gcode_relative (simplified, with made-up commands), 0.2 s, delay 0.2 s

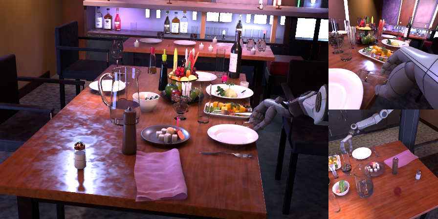R 684 -556 26, 51 25 -82, 71 -66 25, 33, tips 20 29 148, 28 81 150, 5 82 150, -16 77 146. Camera -129 836 639, 65 -68 -34, -72 -70 4

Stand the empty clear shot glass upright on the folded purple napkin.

G91 G1 X-0.4 Y0.4 Z17.0 A-2.0 B2.2 C0.0 S18.8
